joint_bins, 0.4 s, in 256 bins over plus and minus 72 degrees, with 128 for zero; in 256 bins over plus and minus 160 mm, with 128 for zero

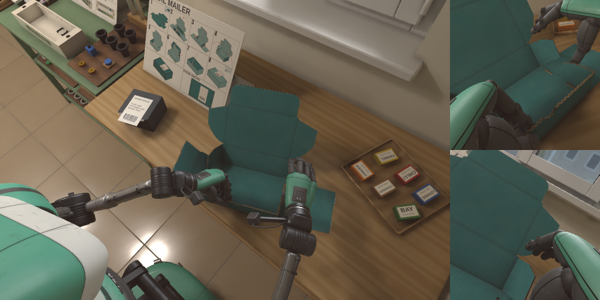R joints 22 18 -12 108 39 -50 -6, 593 -103 75, 38 35 -85, 80 34 50, 96, tips 15 -8 123, 21 106 124, 4 106 125, -13 107 122, -28 104 102. L joints 22 22 -35 127 14 -80 57, 451 3 56, 2 -44 -90, -100 -3 -1, 0, tips 16 -33 124, 21 -47 125, 5 -43 122, -12 -44 120, -28 -49 109. Torso joints 205. Base. Camera 257 -258 870, 33 39 -86, 66 -75 -9

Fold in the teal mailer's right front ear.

125 124 125 133 120 127 133 255 128 128 128 128 128 128 128 128 128 128 128 128 128 128 128 128 128 128 128 128 128 128 0 128 128 128 128 128 128 128 128 128 128 128 128 128 128 128 128 128 128 128
